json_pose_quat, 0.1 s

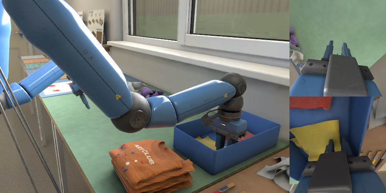R 598 -288 804, -1 -3 -100, 7 -100 3, 28. L 363 271 846, 34 0 -94, -94 -1 -34, 30. Base. Camera 41 -688 1209, 51 80 -32, 84 -54 0
{"right": {"position": [0.598, -0.288, 0.804], "rotation": [0.013, 0.999, 0.035, -0.004], "gripper": 0.028}, "left": {"position": [0.363, 0.271, 0.846], "rotation": [0.124, -0.698, 0.694, -0.123], "gripper": 0.030}, "base": [0.000, 0.000, 0.000]}

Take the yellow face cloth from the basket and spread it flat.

{"right": {"position": [0.597, -0.287, 0.802], "gripper": 0.022}}
